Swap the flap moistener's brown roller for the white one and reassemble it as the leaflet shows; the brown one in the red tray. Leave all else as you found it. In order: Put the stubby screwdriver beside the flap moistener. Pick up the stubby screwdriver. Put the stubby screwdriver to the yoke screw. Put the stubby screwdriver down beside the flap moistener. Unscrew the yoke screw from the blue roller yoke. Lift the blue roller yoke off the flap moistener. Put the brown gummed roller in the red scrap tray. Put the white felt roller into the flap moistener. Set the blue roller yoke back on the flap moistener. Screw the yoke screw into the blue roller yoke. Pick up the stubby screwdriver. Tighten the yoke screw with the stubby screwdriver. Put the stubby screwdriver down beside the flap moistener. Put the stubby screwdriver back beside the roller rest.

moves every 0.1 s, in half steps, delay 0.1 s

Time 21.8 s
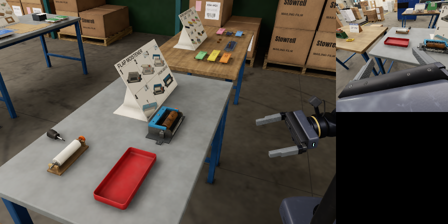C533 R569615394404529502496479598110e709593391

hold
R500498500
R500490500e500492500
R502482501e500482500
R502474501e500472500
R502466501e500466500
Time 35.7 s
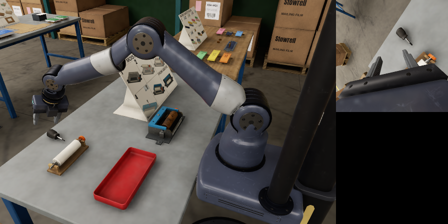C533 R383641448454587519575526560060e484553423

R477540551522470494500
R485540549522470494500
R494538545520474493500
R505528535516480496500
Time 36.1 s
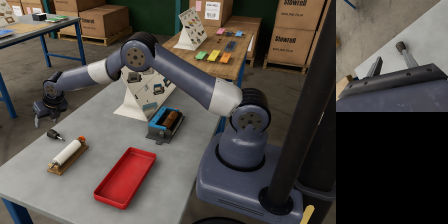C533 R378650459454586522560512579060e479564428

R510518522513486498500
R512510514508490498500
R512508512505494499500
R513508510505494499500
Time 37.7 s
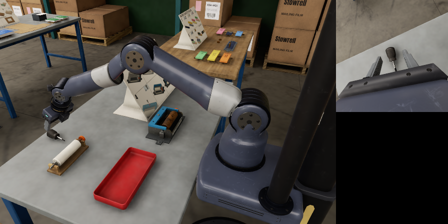C533 R381656465454585526549500587060e480564430

R498514499
R493532496500498500500
R489540496
R487538499
R486534503
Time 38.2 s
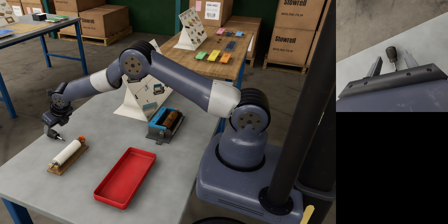C533 R379662464454585526548500587060e477571430

R488528509
R490522508
R492514505
hold
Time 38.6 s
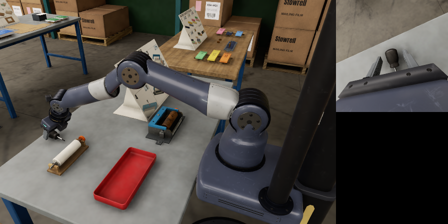C533 R376669465454585526548500587060e475578431

R502500501
R502498501501500503460
R502498501500500500460
R502498501500500500460
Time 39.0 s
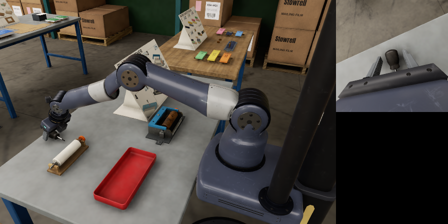C533 R376669466454585526548500587051e475579431

R503498499500500500460
R504498500500500500462
hold
R502498501
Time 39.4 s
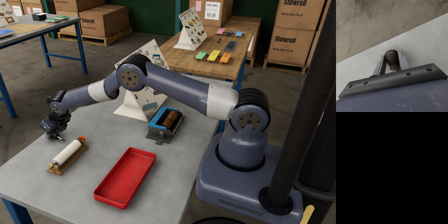C533 R376669466454585526548500587035e475578431

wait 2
R502488501
R503476502
R508458502500508500500
R517444503500516500500
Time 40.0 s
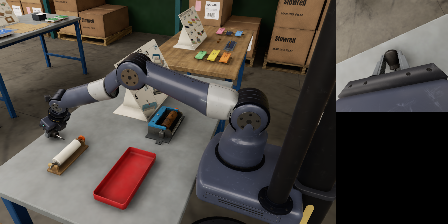C533 R376666466454585526549500587035e476575430

R535428504500526500500
R555420509500534500500
R569420513500540500500
R578428514500540500500
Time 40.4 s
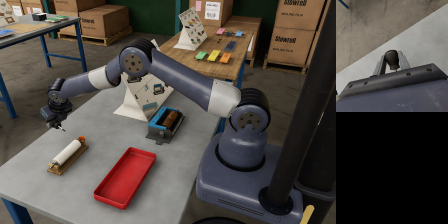C533 R384651467460585535566500575035e481559428

R586434516500540500500
R589436518500540500500
R593442520501540498500
R594446521501540498500
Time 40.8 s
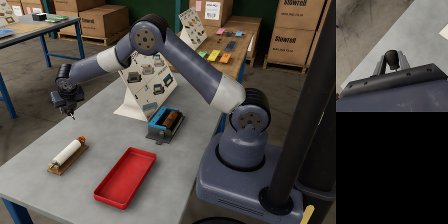C533 R402637471472585545585501553035e491543425

R595452524500540500500
R597454525500540500500
R599458526500540500500
R600460527500540500500
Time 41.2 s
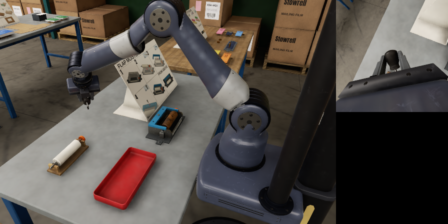C533 R425626476488585552598501522035e502532425

R599464529498540499500
R602466532499540497500
R602470535501540498500
R601476537500540500500
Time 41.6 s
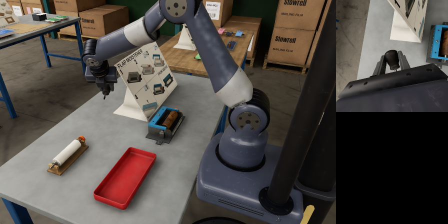C533 R443620482501585553600500497035e512524426

R601480537500540500500
R600482539500540500500
R598486542500540500500
R599490545499540497500
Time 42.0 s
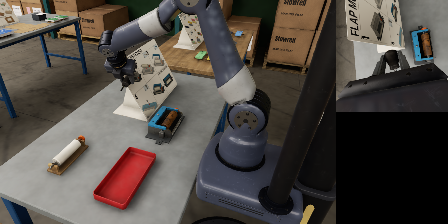C533 R464615490517585550595501468035e520520428

R595496547499540497500
R594498549500540500500
R593504551500540500500
R589508553500538500500
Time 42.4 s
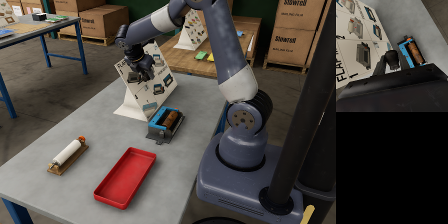C533 R485615500531585543581500441035e525519434

R587514556500538500500
R585518557501538498500
R580524557501538498500
R579528559500540500500
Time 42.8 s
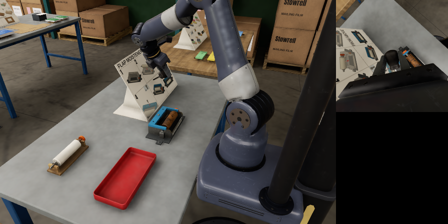C533 R505619514544585530558500418035e528522444

R575532561502540501500
R571536561502538501500
R565540559501538498500
R562544560501538498500
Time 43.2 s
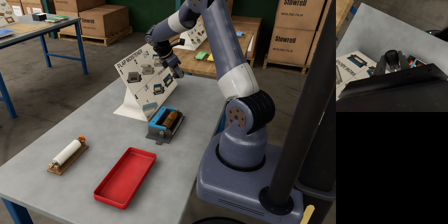C533 R521627527550585516531500405035e529530458

R559552561500538500500
R555554560500538500500
R550560557500538500500
R546564555502538501500
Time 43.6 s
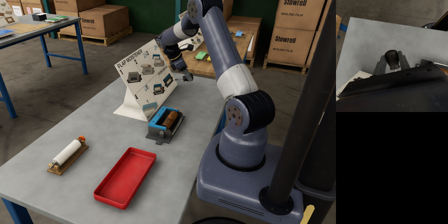C533 R531638539553585502506499400035e531545474

R541570552502538501500
R534574548502538501500
R526580539500536500500
R517580526501532498500
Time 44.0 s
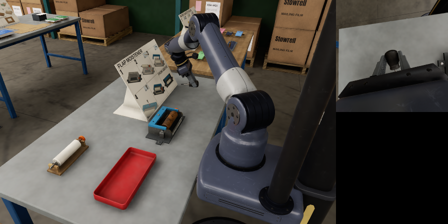C533 R540654550551585487477500403035e534566488

R509568512503522499500
R503552502502512501500
R500532500
R501520498
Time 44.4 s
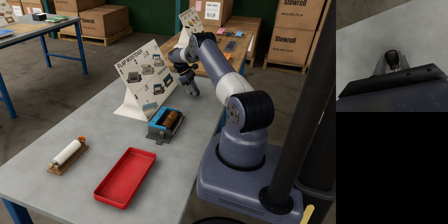C533 R541668553549585480463500407035e534579492

hold
hold
R501500498500500500519
hold
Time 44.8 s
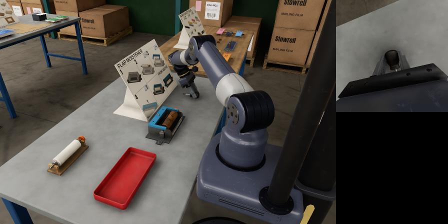C533 R541669553549585480463500407039e534580492

hold
hold
hold
hold
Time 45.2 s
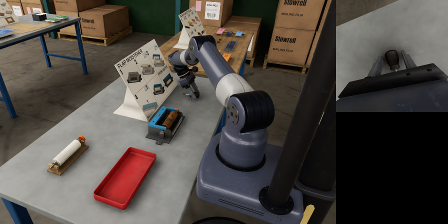C533 R541669553549585480463500407054e534580492

hold
hold
R499498497
hold
R499498497
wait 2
R496490500
R490482501
R484470504
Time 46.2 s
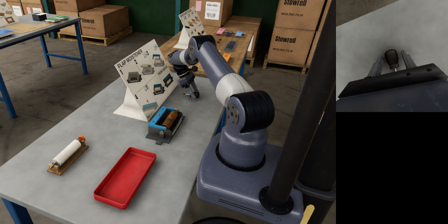C533 R540667553549585480463500407054e534579492

R480464507501500503500
R485470505505500515500
R495482501510498527500
R504488498513498533500
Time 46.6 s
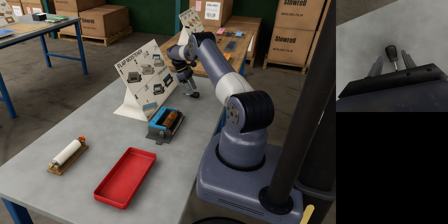C533 R537662554538591485464500407054e535572491

R509494493515500534500
R510496494515500534500
R512498495514500536500
R510496494514500536500
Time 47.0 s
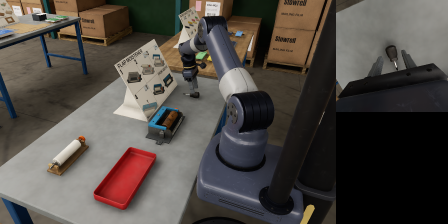C533 R539662554516599494463500407054e544558487

R511494493514500536500
R511494493512500535500
R510492494512500535500
R508490495513498533500
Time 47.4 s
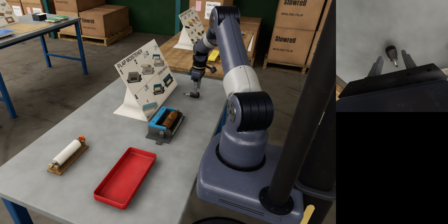C533 R541660553490599503463499407054e553550484

R508490495511500528500
R507492497508500521500
R504494498505500515500
R503496499505500508500
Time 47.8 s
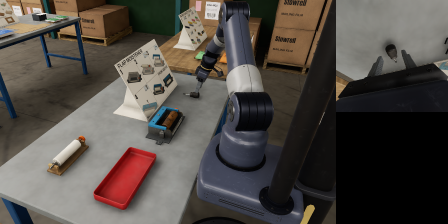C533 R542659552473596511463500407054e559547482

hold
R499498497500500500500
hold
hold
hold
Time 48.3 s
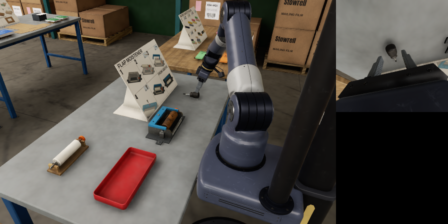C533 R542659552473596511463500407054e559546482

R496518500
R492536502
R489544503
R490538501
R493530500
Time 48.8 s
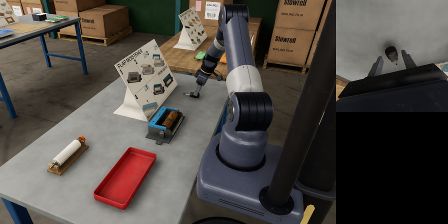C533 R541666553473596511463500407054e558552485

R495518501
hold
R498500499
R501498498500500500460
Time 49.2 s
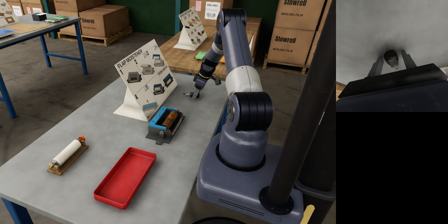C533 R540670553473596511463500407054e558554486

R501500498500500500460
R501498498500500500460
R498498499500500500460
R498498499500500500464
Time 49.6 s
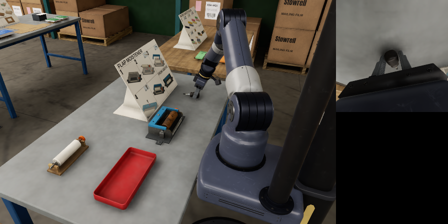C533 R540670553473596511463500407035e558554486

hold
R501498498
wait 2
R501488498
R499478497
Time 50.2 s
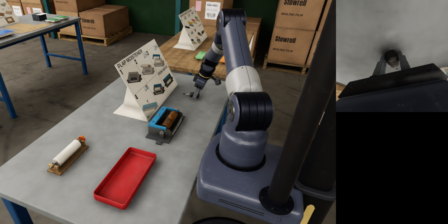C533 R540669553473596511463500407035e558553486

R500466496502498497500
R497456493503492490500
R489444484505486480500
R480442472506482474500
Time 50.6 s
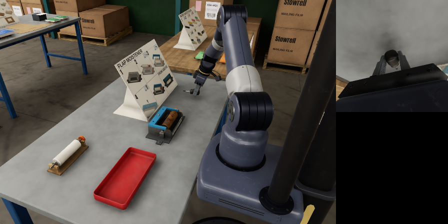C533 R539660552480597511468504405035e555546482

R467444462508480470500
R461448456508480467500
R459452452508480467500
R457458451507480469500
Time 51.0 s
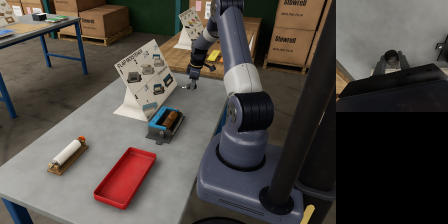C533 R532650544498599515483515402035e545536471

R455462450507480469500
R453464449507480469500
R453466449508480470500
R452466448508480470500
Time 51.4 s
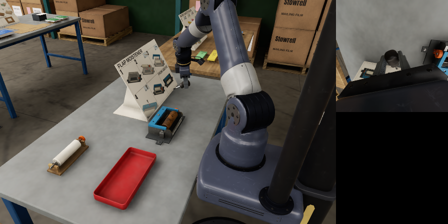C533 R522642534518596522503521402035e536529461

R451468450508480470500
R451470450507480469500
R451470450507480469500
R449470449507480469500
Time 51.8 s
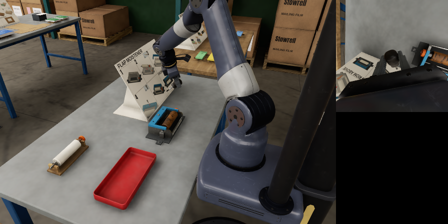C533 R510635521537587533526524407035e527527452

R450472447508480470500
R447474448508480470500
R447474448507480469500
R447476448507480469500
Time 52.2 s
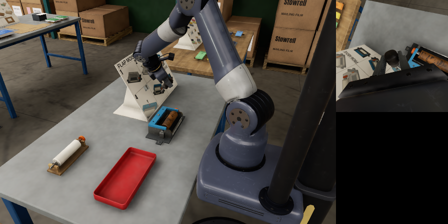C533 R500630512548576543543522412035e517528444

R447478448508480470500
R446480447508480470500
R446482447507480469500
R446486450507480469500
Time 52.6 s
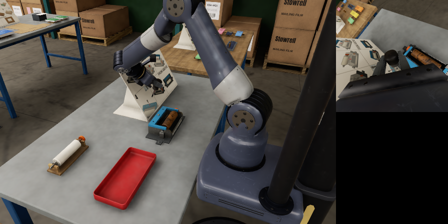C533 R488625500557561555561514422035e507532436

R449496453507480472500
R459508459505482475500
R475522476506486478500
R489532491506488482500
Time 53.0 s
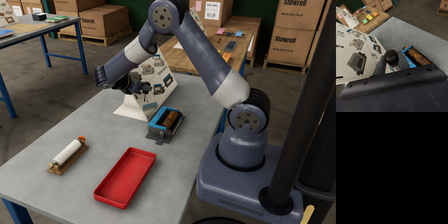C533 R477625491559546566573504432035e497538431

R500530500503490488500
R503520502502494492500
R503510502
hold
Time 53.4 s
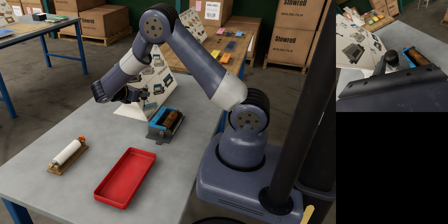C533 R477631491559539571577499436035e493543431

hold
R504498500
hold
hold
hold
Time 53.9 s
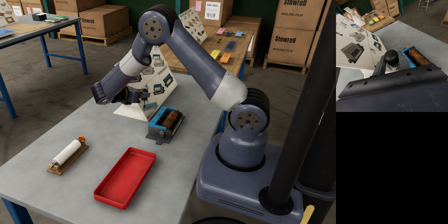C533 R477631491559539571577499436035e493543431

hold
hold
R503500502
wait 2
R503498499
hold
R505498499
R522502494
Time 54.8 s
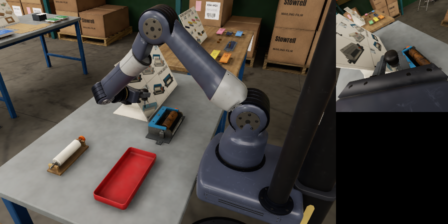C533 R477632491559539571577499436035e493543431

R542506488500498500500
R560510482
R566512479500498500500
R557510483500498500500
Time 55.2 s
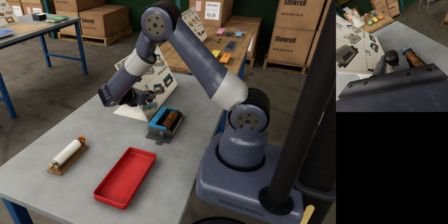C533 R487633488558539571578499437035e497538430

R540506487
R523502493
hold
R503500499
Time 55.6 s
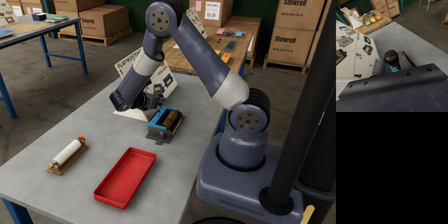C533 R494635486558539572578499438035e498537430

hold
hold
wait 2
R495506509
R490514517500502500500
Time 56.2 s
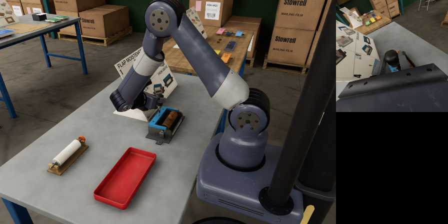C533 R493635486558539572578499438035e497538430

R493518517
R500516512
R505512508
R505510503
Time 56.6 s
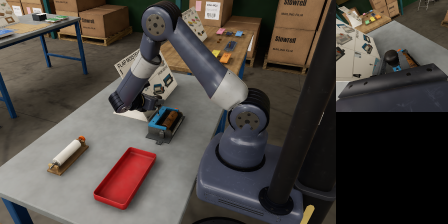C533 R492639489558539571578499437035e495541433

R503510499
R500510500500498500500
R502508501500486500500
R501508503499474502500
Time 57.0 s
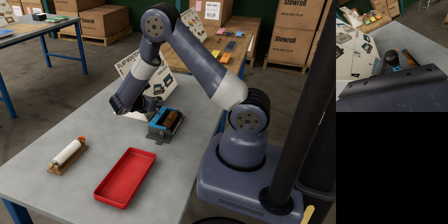C533 R492640489553538576582499443035e495541432

R500508504499466502500
R498508503497464501500
R498508503497464501500
R496508502497462501500
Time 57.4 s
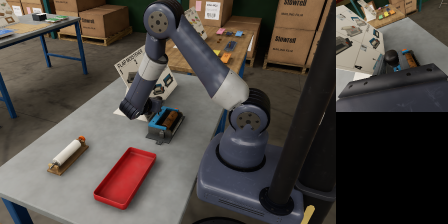C533 R492640489532538587594499466035e498537430

R496506502497462501500
R496506502496464500500
R496506502498464499500
R495506501498464499500
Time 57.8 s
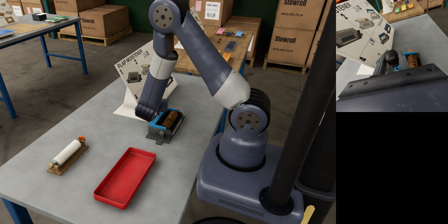C533 R492640489510538592599499490035e501534430

R495506501498464499500
R495506501497464501500
R495506501497466501500
R495506501497472501500
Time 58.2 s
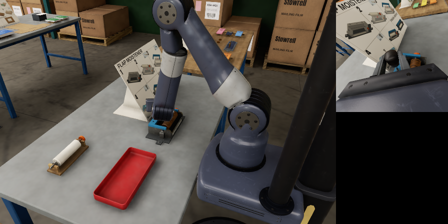C533 R491640489484538591598498518035e504533433

R497500501
R498494499499502502500
R503488499499508502500
R509482496
